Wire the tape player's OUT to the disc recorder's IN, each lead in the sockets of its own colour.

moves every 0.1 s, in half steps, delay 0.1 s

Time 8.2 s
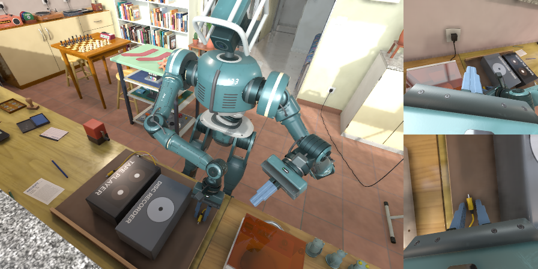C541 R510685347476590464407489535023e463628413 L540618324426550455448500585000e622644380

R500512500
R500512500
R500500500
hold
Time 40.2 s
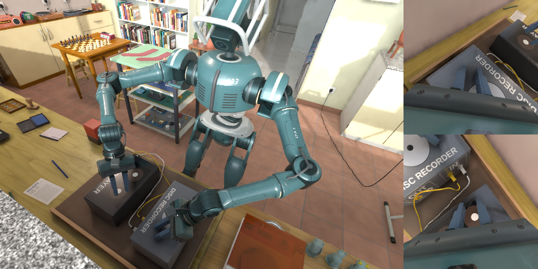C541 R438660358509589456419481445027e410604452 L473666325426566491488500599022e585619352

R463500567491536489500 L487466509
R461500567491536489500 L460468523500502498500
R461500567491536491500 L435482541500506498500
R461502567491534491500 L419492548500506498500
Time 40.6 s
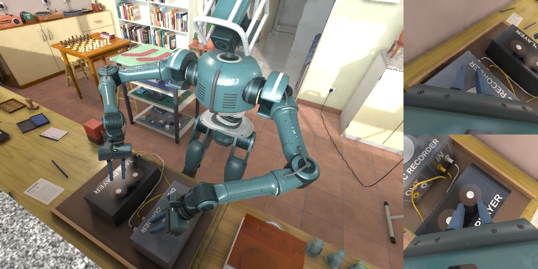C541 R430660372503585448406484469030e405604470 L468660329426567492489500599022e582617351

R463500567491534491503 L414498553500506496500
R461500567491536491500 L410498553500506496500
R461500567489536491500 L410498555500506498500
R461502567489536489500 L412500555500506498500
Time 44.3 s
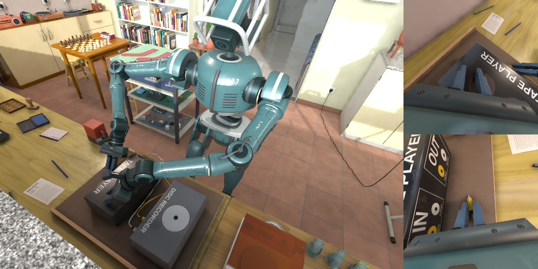C541 R408687398481577439404499528011e406610498 L424666356429570501501500600022e537619366

R502464502500492498500
R492430505500490500500
R489410509500490500500
R487398509500488500500
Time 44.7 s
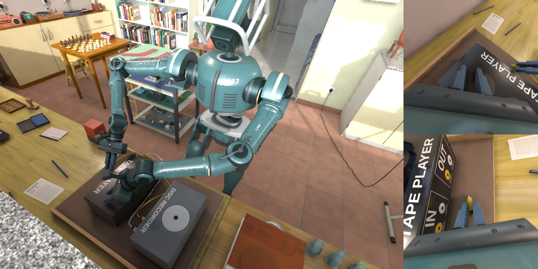C541 R408680398484577438403499524011e407606501 L424666356429570501501500600022e537619366

R487394509500486498500
R487394509500486498500
R486402507500484500500
R482428495500476500500
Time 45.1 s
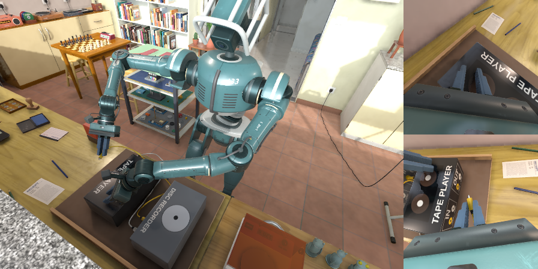C541 R405658400490577437401500515011e409600509 L424666356429570501501500600022e537619366

R475454482500470500500
R474484470500464500500
R473506466500462500500
R473522464498462500500
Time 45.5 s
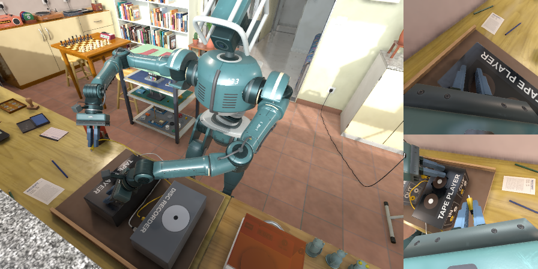C541 R401647398503577436400500495011e408599508 L424666356429570501501500600022e537619366

R473530464498462502500e486510445
R475534464500462502500e487510437
R475534464500462502500e489512429
R481536465500462500500e492518426
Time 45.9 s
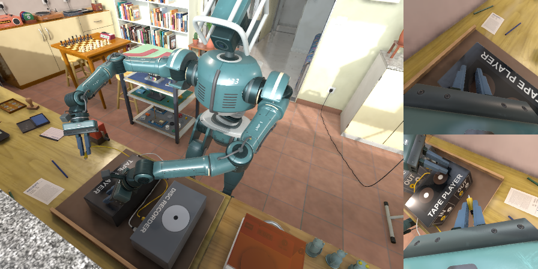C541 R396652390521577439405500468011e405601496 L424666356429570501501500600022e537619366

R490536471500462502500e497522430
R498538476500462502500
R506538479498462502500
R515540485498462500500
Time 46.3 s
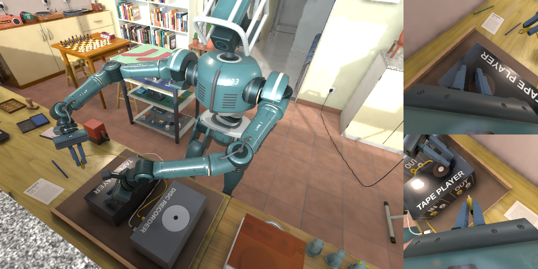C541 R394659384536577448418500443011e404605482 L424666356429570501501500600022e537619366

R521542488500462500500 L500514500
R523542490500462500500 L500518500
R525544490500464502500 L500526500
R529550490500470502500 L500532500
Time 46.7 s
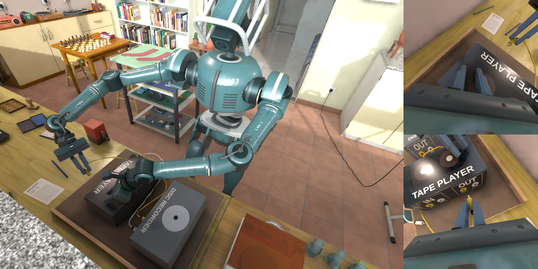C541 R398667382550576459437500422011e406610469 L424666356429570501501500600022e537619366

R531556486502476500500 L500538500
R529554484502486500500 L500544500
R523542484 L506550498
R511524491 L508552497
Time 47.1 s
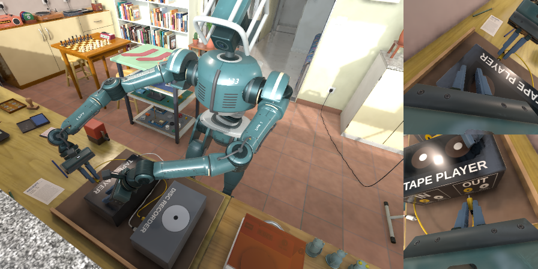C541 R404677379556577469451500413011e409616460 L423666356427568501501500600022e537620367

R502512496
R498504496
hold
hold
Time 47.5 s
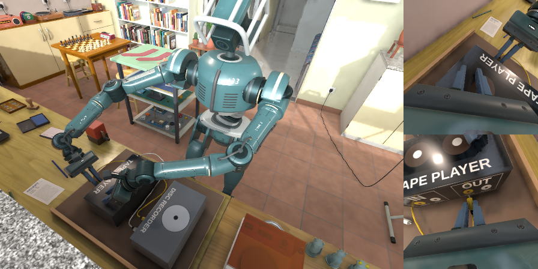C541 R406680379556577469451500413011e410617459 L423666356426567501501500600022e537620367

R498504496
R502504494500498498500
R505504492
R507504491500498498500
R507504491
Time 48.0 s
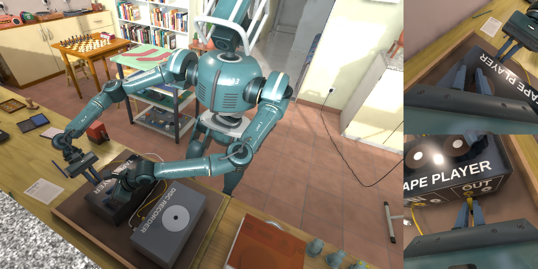C541 R407680378556577469452500412011e410617459 L423666356426567501501500600022e537620367

R507504491
R509504489502498498500
R511502489
R515502487500498496500
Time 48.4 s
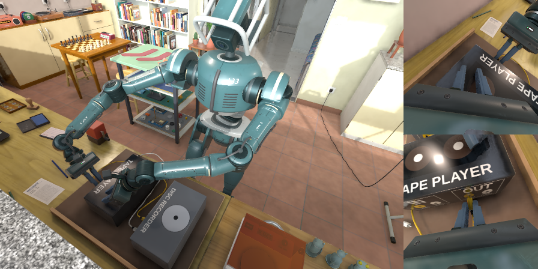C541 R408680377556577470453500412011e410617458 L423666356426567501501500600022e537620367

R519502487498498496500
R521500484
R525500482498496494500
R529500480
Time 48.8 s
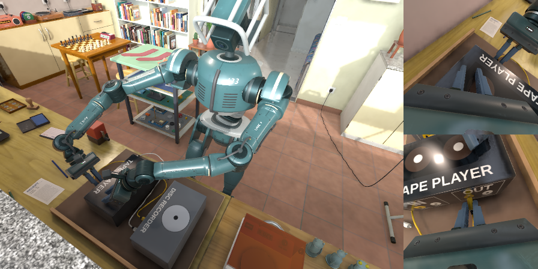C541 R409680377556577470453500412011e410617458 L423666356426567501501500600022e537620367

R530498478
R534498477497496492500
R534496475
R538496473495494490500
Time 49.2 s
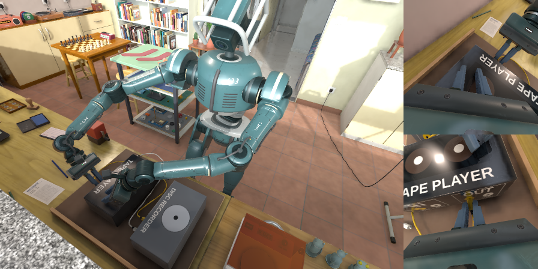C541 R410680376556577471453500412011e410617458 L423666356426567501501500600022e537620367

R542496471
R500504496500500500500 L500504496500500500500
hold
hold
